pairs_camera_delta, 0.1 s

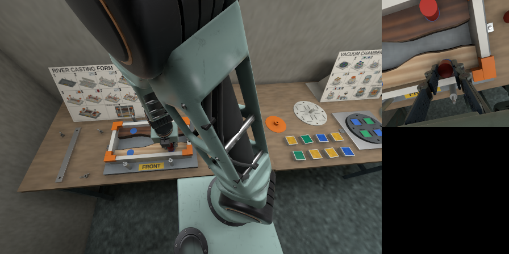R -98 88 679, -1 44 90, 100 -7 5, 30. Base. Head -5 58. Camera 1552, 0 -53 -85

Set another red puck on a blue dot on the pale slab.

position x=+0 y=+2 z=+3 grip=-30 | base forward=+0 left=+0 turn_left=+0.0
